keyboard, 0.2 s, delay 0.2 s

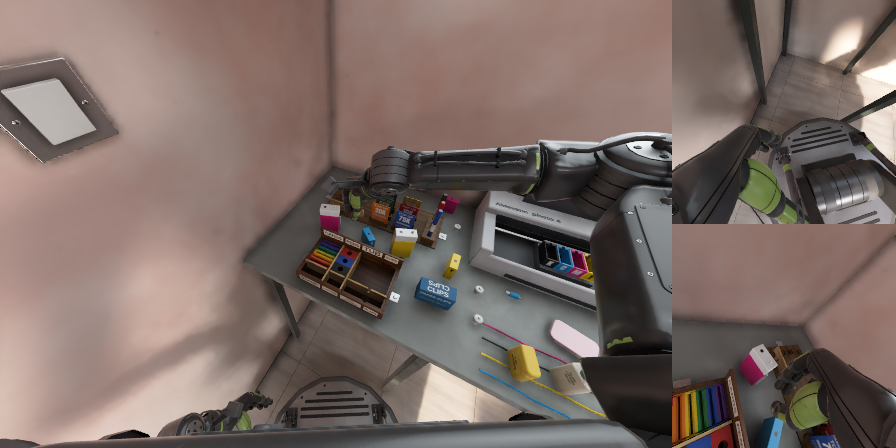R 43 418 421, -4 100 1, -27 -2 96, 14, tips 15 32 125, 23 61 125, 7 61 125, -10 40 66, -21 40 59. L -190 788 4, 56 74 -38, 11 -52 -85, 96, tips 15 12 123, 21 -106 124, 4 -106 125, -13 -107 122, -28 -104 102. Base. Head -2 48. Camera 1343, 0 74 67, 100 0 0

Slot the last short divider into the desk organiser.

R> a2 w22 k1 e8 x1
